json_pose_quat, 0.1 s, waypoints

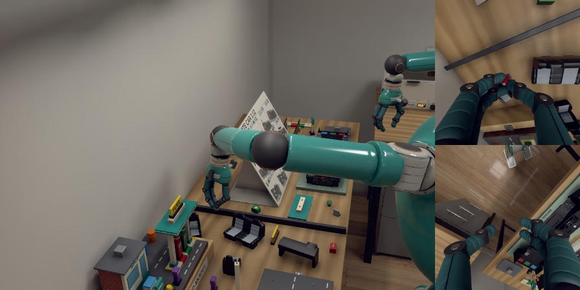R 386 -292 971, 0 -1 -100, 36 93 -1, 40, tips 0 -29 145, 12 28 147, -12 28 147. L 561 423 887, 8 12 -99, -99 -10 -9, 0, tips 0 7 145, 12 -12 148, -12 -5 145. Base. Camera -343 1147 1688, 69 -57 -46, -66 -75 -6
{"right": {"position": [0.386, -0.292, 0.971], "rotation": [0.000, 0.182, 0.983, -0.004], "gripper": 0.040, "thumb": [0.000, -0.029, 0.145], "index": [0.012, 0.028, 0.147], "middle": [-0.012, 0.028, 0.147]}, "left": {"position": [0.561, 0.423, 0.887], "rotation": [0.070, -0.741, 0.668, 0.011], "gripper": 0.000, "thumb": [0.000, 0.007, 0.145], "index": [0.012, -0.012, 0.148], "middle": [-0.012, -0.005, 0.145]}, "base": [0.000, 0.000, 0.000]}

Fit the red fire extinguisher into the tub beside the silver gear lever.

{"right": {"thumb": [0.000, -0.028, 0.145]}, "left": {"position": [0.536, 0.385, 0.915], "rotation": [0.069, -0.741, 0.668, 0.015], "thumb": [0.000, 0.001, 0.143], "index": [0.012, -0.002, 0.144]}}
